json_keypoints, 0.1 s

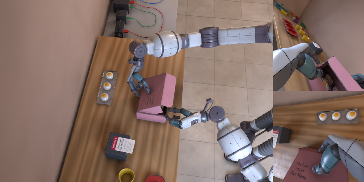R 791 -20 96, -59 60 -54, 65 -4 -76, 38, tips 22 17 153, 21 98 155, 8 54 92. L 631 103 97, 86 -44 -25, -45 -89 -1, 11, tips 21 -36 153, 23 -81 155, 9 -54 93. Base. Camera 696 956 1582, 7 -55 -83, -99 -12 -1
{"right": {"points": [861.4, -92.0, 160.9, 771.9, -18.4, 118.2, 810.0, -20.8, 74.1], "thumb": [21.6, 17.5, 153.5], "index": [21.4, 98.3, 155.3], "middle": [8.1, 54.0, 92.3]}, "left": {"points": [527.2, 155.4, 127.3, 623.9, 89.0, 97.3, 638.1, 117.1, 97.5], "thumb": [21.2, -35.8, 153.2], "index": [23.0, -80.9, 154.9], "middle": [8.8, -54.3, 92.7]}, "base": [0.0, 0.0, 0.000]}

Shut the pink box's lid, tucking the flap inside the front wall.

{"right": {"points": [861.5, -91.5, 160.4, 772.3, -17.9, 117.3, 809.6, -20.2, 74.1], "thumb": [21.4, 18.1, 152.9], "index": [21.4, 97.1, 154.4], "middle": [8.0, 54.2, 92.0]}, "left": {"points": [499.0, 138.7, 160.6, 585.5, 67.5, 114.9, 602.0, 94.4, 115.0], "thumb": [21.0, -35.5, 153.3], "index": [23.0, -80.7, 154.9], "middle": [8.8, -54.0, 92.5]}, "base": [0.1, 0.1, 0.000]}
